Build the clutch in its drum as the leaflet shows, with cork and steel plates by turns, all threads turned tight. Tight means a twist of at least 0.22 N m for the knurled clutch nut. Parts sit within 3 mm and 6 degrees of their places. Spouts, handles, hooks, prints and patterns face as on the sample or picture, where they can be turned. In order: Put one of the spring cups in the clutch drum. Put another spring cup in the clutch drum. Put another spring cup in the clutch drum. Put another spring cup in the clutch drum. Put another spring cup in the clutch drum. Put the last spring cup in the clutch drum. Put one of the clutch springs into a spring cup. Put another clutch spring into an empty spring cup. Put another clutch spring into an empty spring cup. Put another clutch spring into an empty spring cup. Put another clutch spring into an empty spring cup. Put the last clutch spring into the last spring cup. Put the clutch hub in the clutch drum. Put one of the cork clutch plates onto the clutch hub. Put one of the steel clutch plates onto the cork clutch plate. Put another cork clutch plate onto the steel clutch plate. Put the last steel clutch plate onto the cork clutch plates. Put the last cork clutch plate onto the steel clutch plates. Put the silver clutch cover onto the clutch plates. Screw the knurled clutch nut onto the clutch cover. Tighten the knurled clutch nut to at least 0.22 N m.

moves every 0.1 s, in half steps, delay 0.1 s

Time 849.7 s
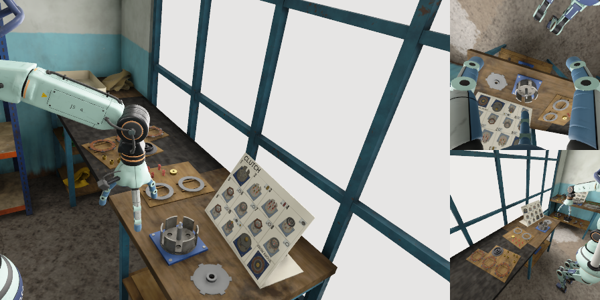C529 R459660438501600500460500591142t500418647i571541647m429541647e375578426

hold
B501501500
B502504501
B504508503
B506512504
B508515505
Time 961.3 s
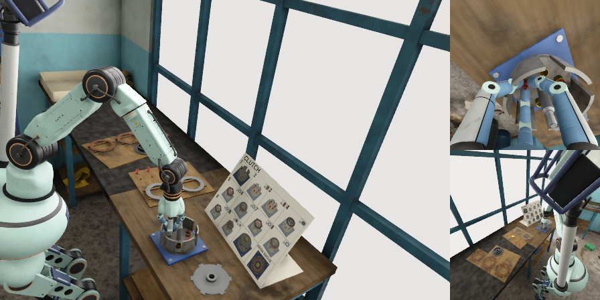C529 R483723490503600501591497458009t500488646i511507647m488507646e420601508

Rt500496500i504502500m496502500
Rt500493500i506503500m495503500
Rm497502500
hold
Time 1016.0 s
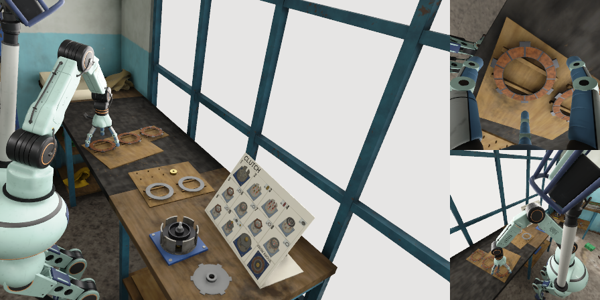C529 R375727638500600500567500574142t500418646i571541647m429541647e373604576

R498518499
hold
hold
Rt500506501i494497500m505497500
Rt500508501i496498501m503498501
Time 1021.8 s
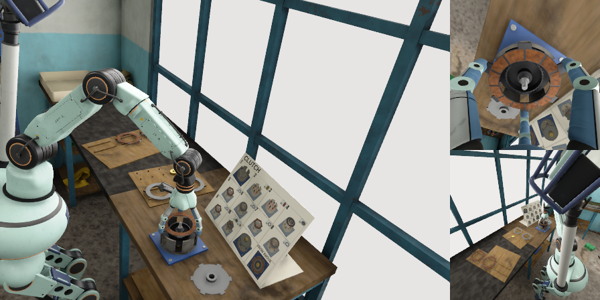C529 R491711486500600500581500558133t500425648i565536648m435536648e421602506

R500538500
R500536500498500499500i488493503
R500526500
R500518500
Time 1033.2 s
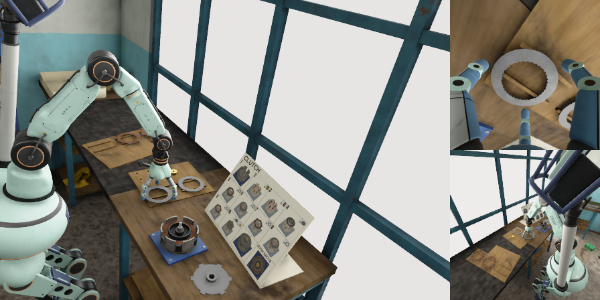C529 R462730550500600500574500567131t500426647i564537647m436537646e411598535

hold
hold
Rt500507500i494497500m506497500
Ri490494500m510494500
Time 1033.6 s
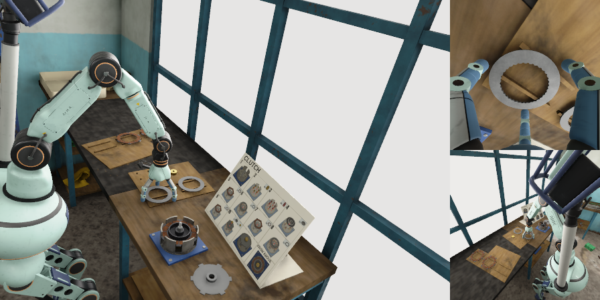C529 R462731550500600500574500567131t500426647i564537646m436537646e412598535

Rm505497500
Ri495497500m505497500
Rt500498501i498499501m503498501
Rt500502501i493496501m508495501
Rt500506502i488493502m513493502
hold
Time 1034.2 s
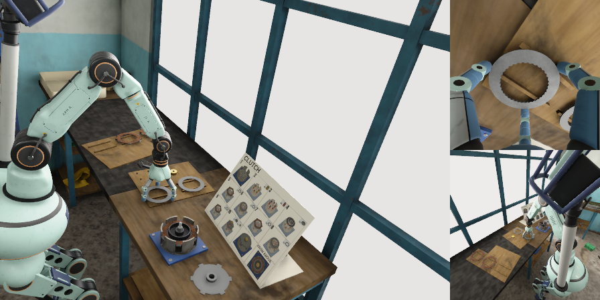C529 R462731550501600500574499567116t500432647i557532646m444532646e411598535

Rt500508501i486493501m513493501
Rt500508500
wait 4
R498498499499500502500
R500480500
R503460495
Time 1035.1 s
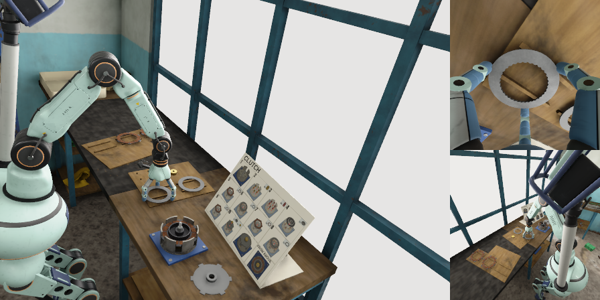C529 R461730550500600500574499567114t500433647i556532647m444532647e411598535

R512444477
R522438455500502500500
R533448431
R539462414499504502500
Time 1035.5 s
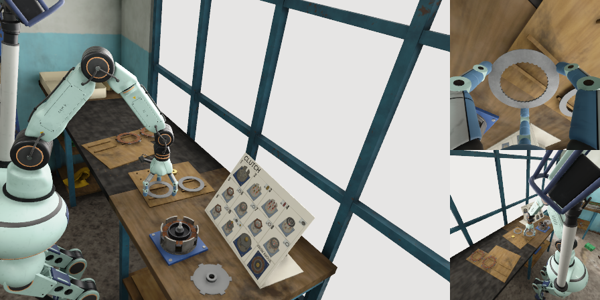C529 R464720545500600500574500567114t500433647i556532647m444532647e406593531

R541474411499506502500
R545478408500506500500
R543480407500506500500
R543480407500506500500
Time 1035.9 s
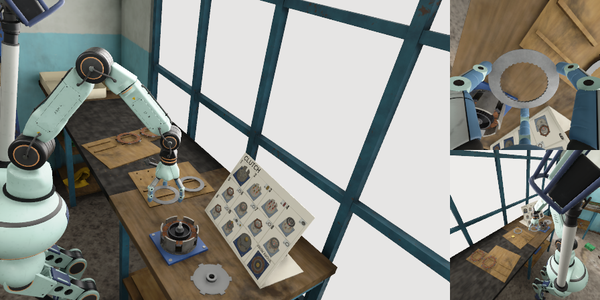C529 R473713526500600501577500564114t500433647i556532647m444532647e408592523

R543480407498506499500
R542480409498506499500
R542480409
R542482409498504499500
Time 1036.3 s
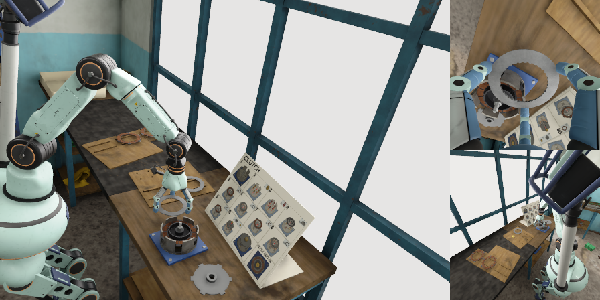C529 R482708505500600501580500561114t500433647i556532647m444532647e412595515

R538494416498504499500
R534508429498504499500
R522522460
R507530488
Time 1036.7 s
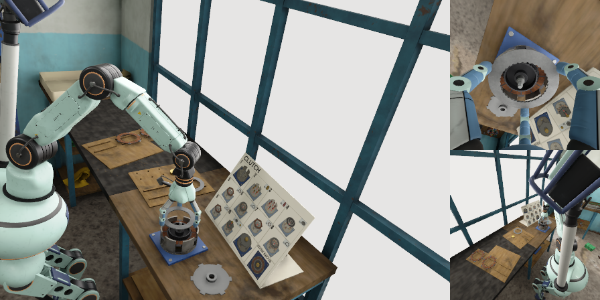C529 R491708486500600500581500558114t500433647i556532647m444532647e420601506

R500520500
R499506502500500500500
hold
hold
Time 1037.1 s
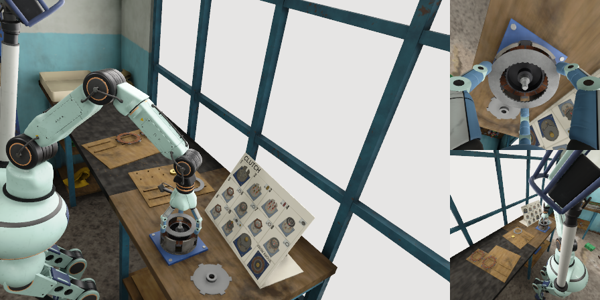C529 R491711485500600500581500558114t500433647i556532647m444532647e421602506

hold
hold
Rt500508501i488493500
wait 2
R502514501499500497500
R501526503
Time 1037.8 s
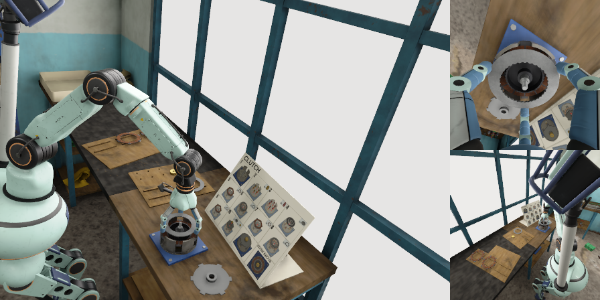C529 R491711485500600500581500558114t500432647i556531646m444531647e421602506

R501526503
R500520500
R500514500
R500512500
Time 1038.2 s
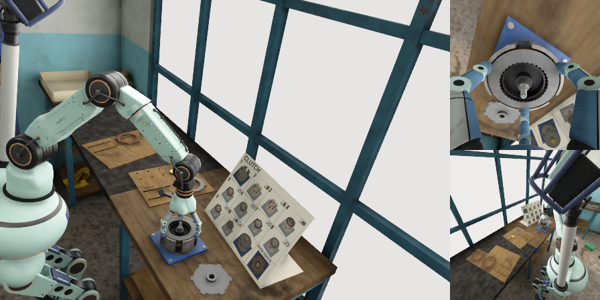C529 R492717486501600500581499558114t500432647i556531646m444531647e423604506

R500508500
hold
hold
R500502500500500500500
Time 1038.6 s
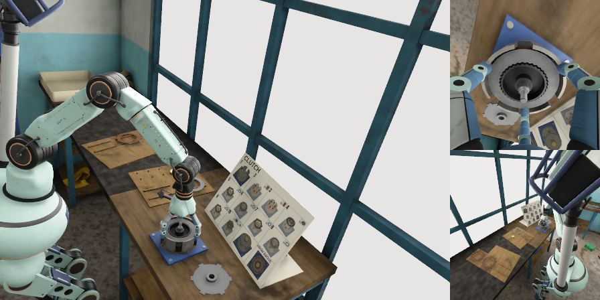C529 R492718486502600500581499558114t500432647i556531646m444531647e423605506

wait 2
Ri489494501m511495500
Rt500504501i495497501m505498501
Rt500499500i501500500m499500500
Rt500497500i502501500m498501500
Rt500495500i504502500m496502500
Rt500488499i512508500m489507500
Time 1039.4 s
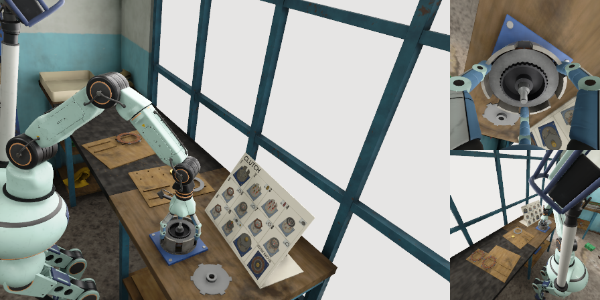C529 R492718486501600500581499558119t500429647i558532646m442533647e423605506

Rt500487499i514509500m486508500
Ri510506500m490506500
Rt500497500i503502500
Rt500501500
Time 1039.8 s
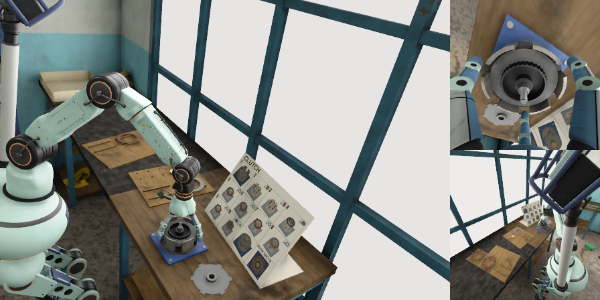C529 R492718486501600500581499558142t500417646i572541646m429541647e423605506

hold
hold
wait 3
R500484500
R500462500
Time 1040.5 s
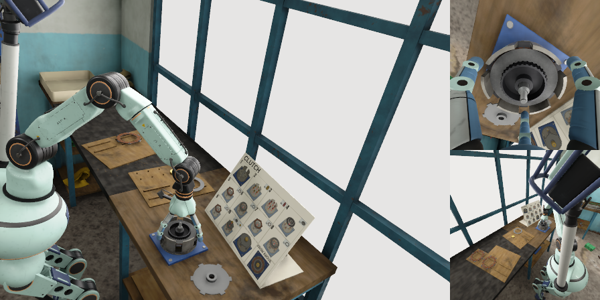C529 R492717486501600500581499558142t500418646i571541646m428541647e423604506

R490450519
R476448548500498500500
R462462575
R453486591499498502500
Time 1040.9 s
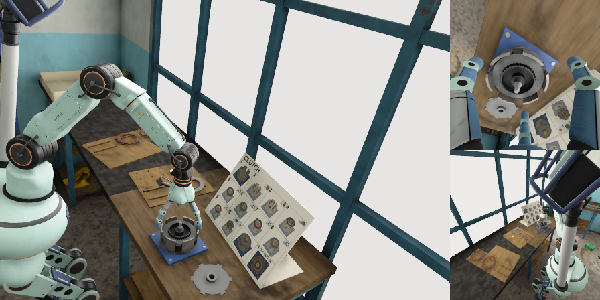C529 R488708493502600500581499559142t500418646i571541646m428541647e417599509

R450500596
R450506598502496501500
R450506598502496501500
R450506598
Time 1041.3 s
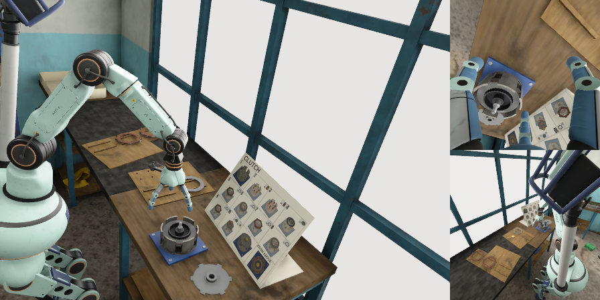C529 R477708514501600499580499560142t500418646i571541646m428541647e409592518

R450506596502496501500
R450506596
R450506596502496501500
R450506596501496503500
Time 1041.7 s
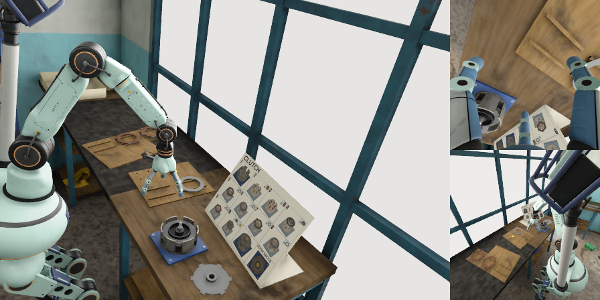C529 R466709536501600500578499562142t500418646i571541646m428541647e402589525

R452506597501496503500
R452506597502496501500
R450506596502496501500
R450506596502496501500
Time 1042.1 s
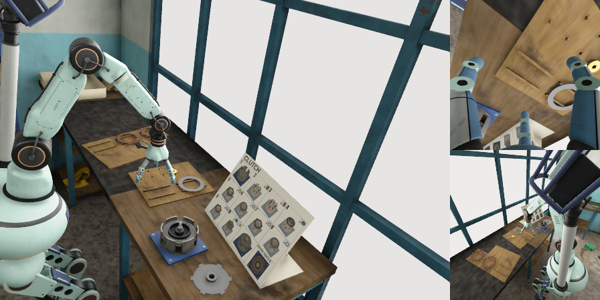C529 R456710557500600499576500565142t500418646i571541646m428541647e397588532

R450508598502496501500
R452508597502496501500
R452506597502496501500
R452506597502496501500
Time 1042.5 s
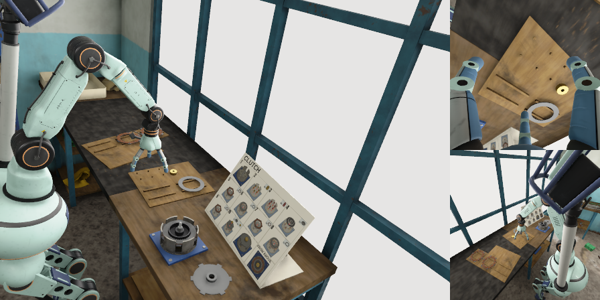C529 R445712579500600500575500567142t500418646i571541646m428541647e395589539

R450506596500496500500
R450506596500496500500
R452506597502496501500
R451508599502496501500
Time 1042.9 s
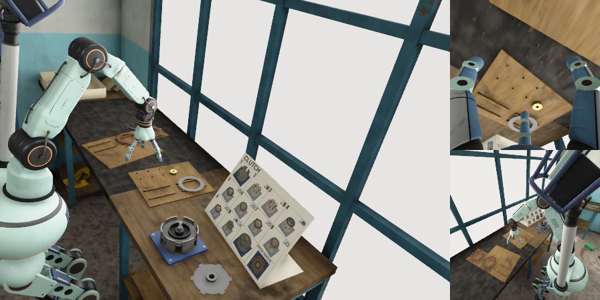C529 R433713603500600499572500569142t500418646i571541646m428541647e393594551

R450508596502496501500
R450506596502496501500
R452506597502496501500
R452506597502496501500
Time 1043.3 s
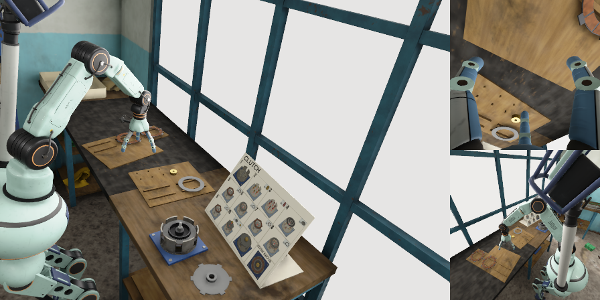C529 R423715622500600499570501571142t500418646i571541646m428541647e391598560

R451506599502496501500
R450506596503496499500
R450508598
R452508597500498500500
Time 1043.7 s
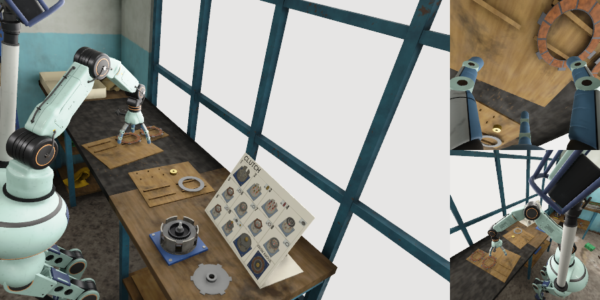C529 R411716647500600500568500573142t500418646i571541646m428541647e387609576

R455510592500498500500
R456512585502498501500
R469516563
R483522536503498499500
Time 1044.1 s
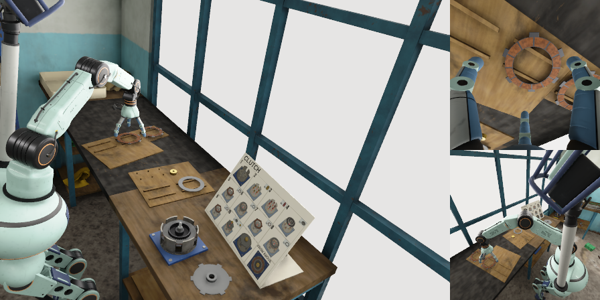C529 R402718663500600499568501574142t500418646i571541646m428541647e383619585

R494518515
R498508504
hold
hold
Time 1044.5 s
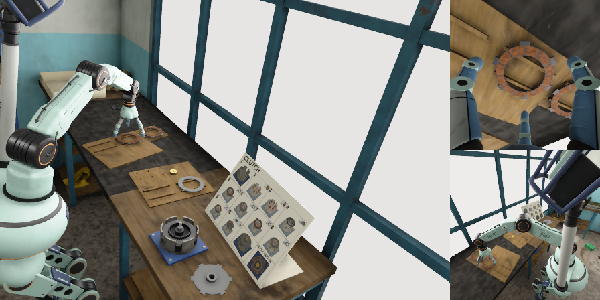C529 R401721666500600500567500574142t500418646i571541646m428541647e382624589

R500500500
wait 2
R500520500
R500540500
R500544500
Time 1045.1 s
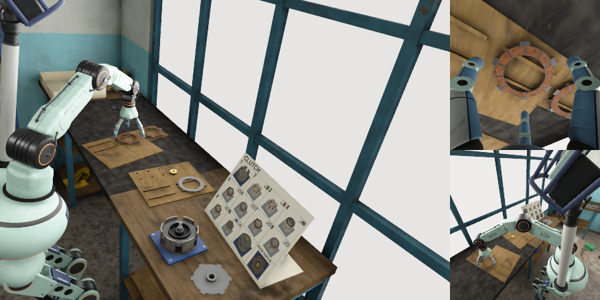C529 R401723666500600500567500574142t500418646i571541646m428541647e382625589

R500534500
R500520500
hold
hold
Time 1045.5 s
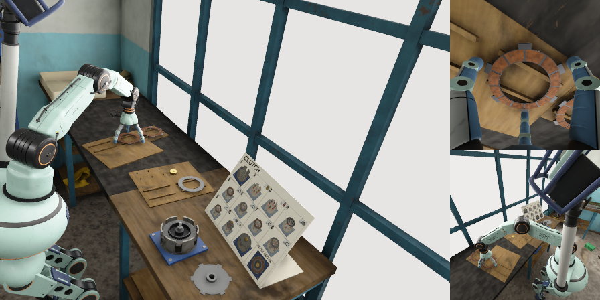C529 R401731666500600500567500574142t500418646i571541646m428541647e383628591

hold
Rt500505501i494497501m506497500
Rt500508501i496498501m504498501
Rt500506502i493496503m507497502
Rt500509502i488493503m511494503
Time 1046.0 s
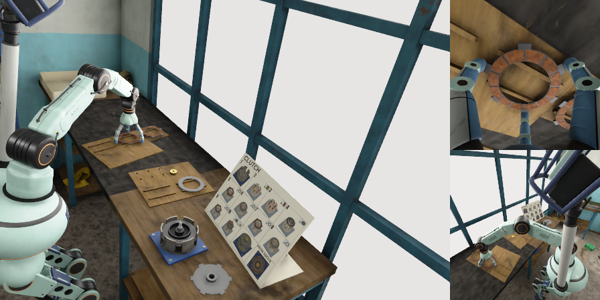C529 R401731666500600500567500574138t500424647i567539647m432539647e383628591

Rt500511503i484491504m516491504
Ri486492503m514492503
hold
Rm513492503
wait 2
R500498500
R502480496
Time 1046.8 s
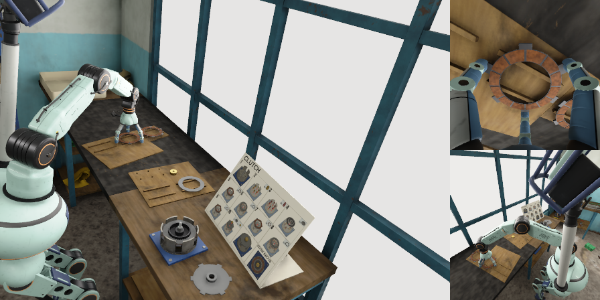C529 R401730666500600500567500574133t500426648i565537648m435537648e383628591

R508462486
R522460455
R537468427499502502500
R546478411
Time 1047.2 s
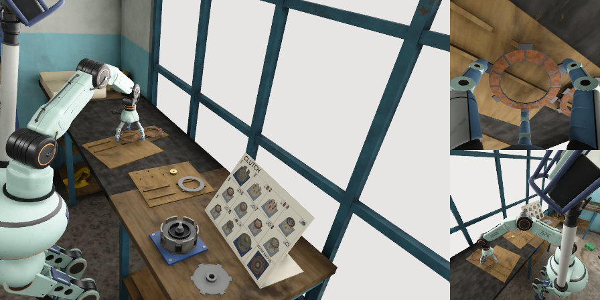C529 R404724660500600500567500574133t500426648i565537648m435537648e384621587

R550484404500504500500
R548488403
R549488401498502499500
R548488403497504501500
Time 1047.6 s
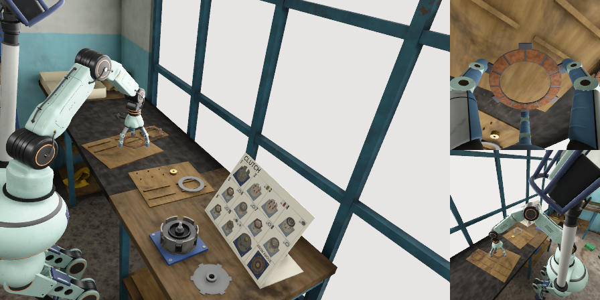C529 R416720636500600501569499572133t500426648i565537648m435537648e390605571

R550490404
R550490402498504499500m513491503
R549488401498504499500
R547488405
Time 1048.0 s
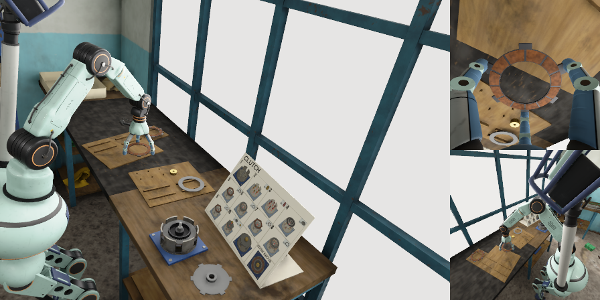C529 R426718617500600501571500571133t500426648i565537648m435537648e392599561

R550488404498504499500
R550490404
R548490403499504502500
R548490403499504502500
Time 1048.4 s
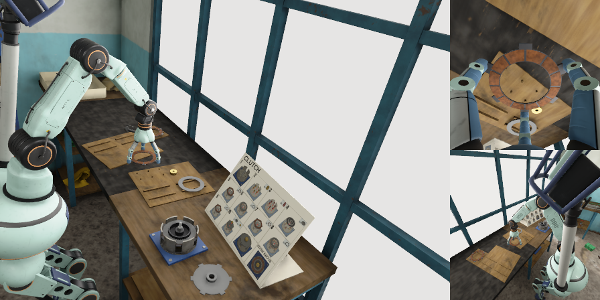C529 R436716596500600501572500569133t500426648i565537648m435537648e394593550

R550488404498504499500i488492503
R550488404498504499500
R550490404498506499500
R550490404
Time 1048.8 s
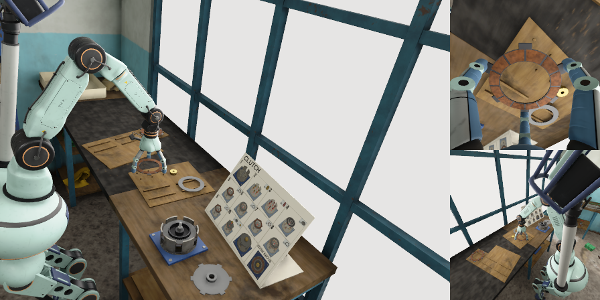C529 R448713572500600501575500566133t500425648i565536648m435537648e396589538

R550488402498504499500
R550488404
R550490404498504499500
R550490404498506499500
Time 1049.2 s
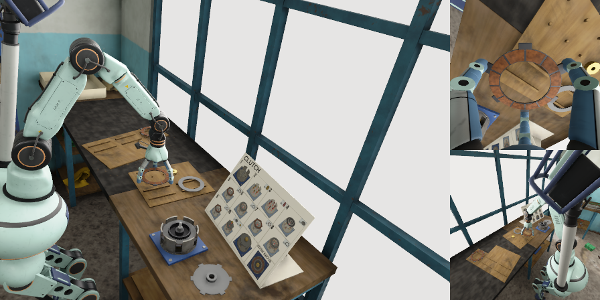C529 R459711550500600501577500564133t500425648i565536648m435537648e399588530

R550490404
R550490404499504502500
R550490404
R550490404498504499500
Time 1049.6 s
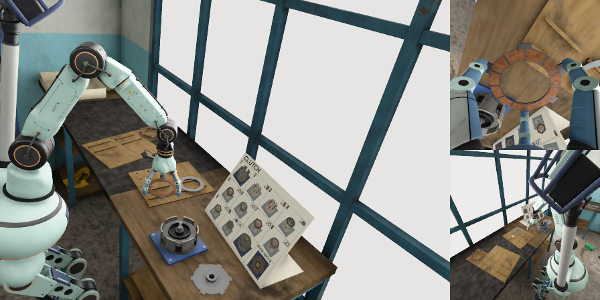C529 R470708528499600501579500562133t500425648i565536648m435537648e404590524

R549490406
R550488404498504499500
R550490404
R550490402498502499500
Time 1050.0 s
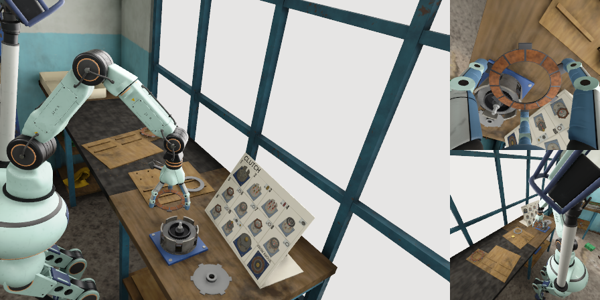C529 R481706507499600501580500559133t500425648i565536648m435537648e410593516

R549494406498502499500
R546502411
R538514425498502499500
R524526456
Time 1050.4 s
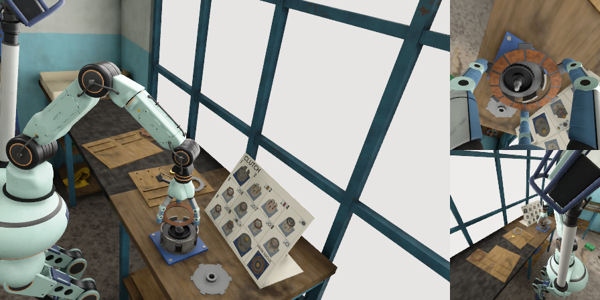C529 R489706489499600500581500559133t500425648i565536648m435537648e416598509

R508534486i488492503m512491503
R500522500
hold
hold
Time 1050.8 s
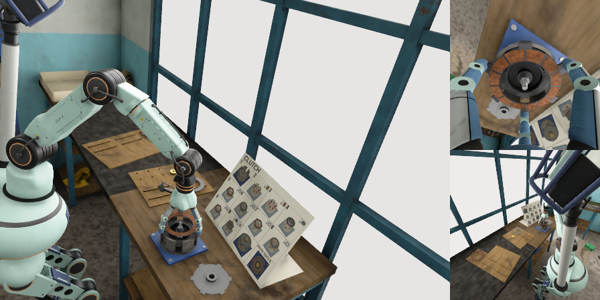C529 R491711486500600500581500558133t500425648i565536648m435536648e421602506

R500500500
hold
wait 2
R500516500
R500532500
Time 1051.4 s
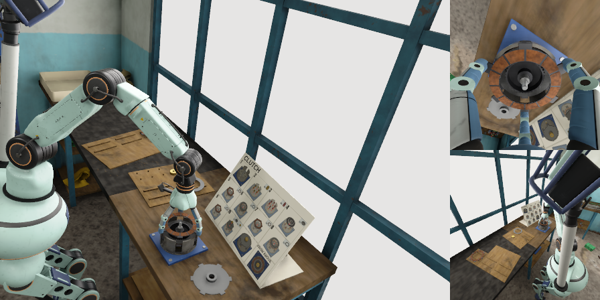C529 R491712485500600500581500558133t500425648i565536648m435536648e421602506

R500530500
R500522500
R500518500
R500516500
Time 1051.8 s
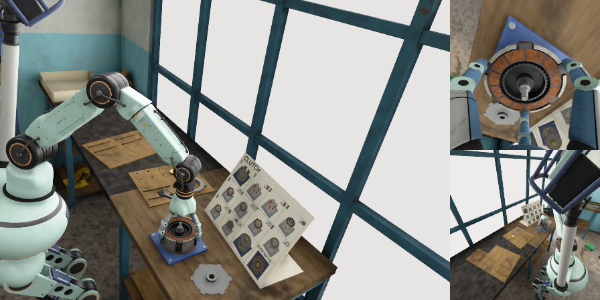C529 R491718485500600500581500558133t500425648i565536648m435536648e423604506

R500510500
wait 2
Rt500505501i494496502m506495502
Rt500499500i500500501m500500501
Rt500498500i502501500m498501500
Rt500497500i502501500m498501500
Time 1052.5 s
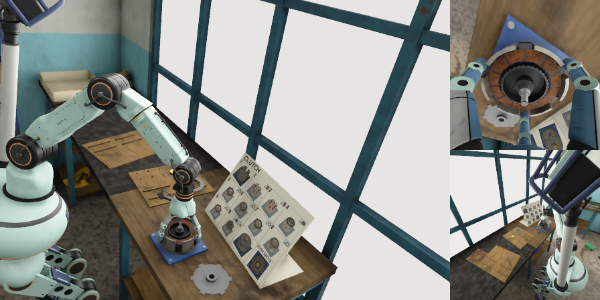C529 R491720485500600500581500558139t500422648i567538648m432538648e424605506

hold
hold
Rt500497500i501501500m499501500
Rt500497499i502502499m498502499
Ri502502499m498502499
Ri502502499m498502499
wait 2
R500488500
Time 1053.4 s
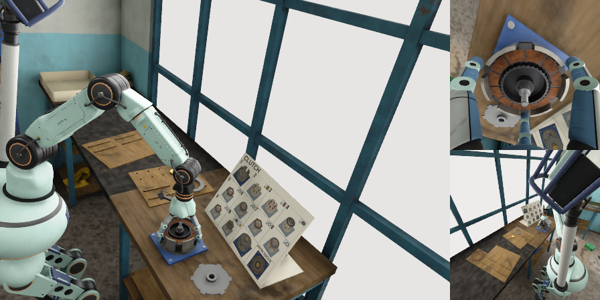C529 R491720485500600500581500558142t500418647i570540647m429540647e424605506

R500468500
R500450500
R500438500
R500448500
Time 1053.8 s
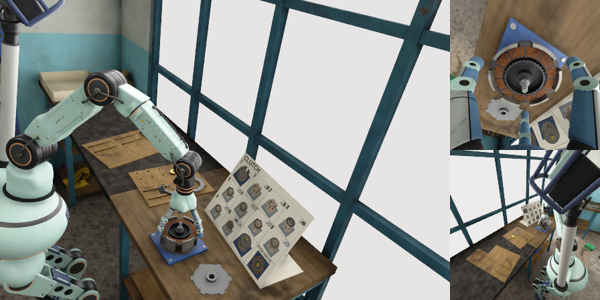C529 R491711485500600500581500558142t500418647i571540647m429540647e422603506

R500474500
R500494500
hold
hold
R500482504t500505500i496498500m504498500
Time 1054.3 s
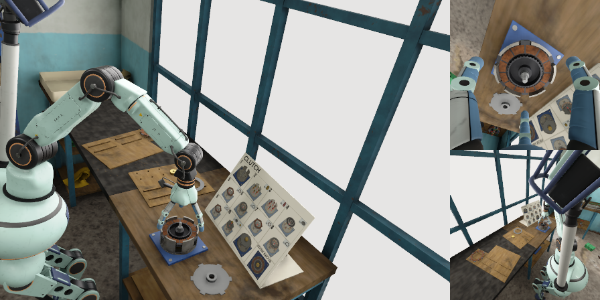C529 R491706485500600500581500558142t500418647i571540647m429540647e419600507

R501464514
R502472547t500505500
R502494581t500503499i497499499m503499499
R503510599t500503501i495498501m505498501
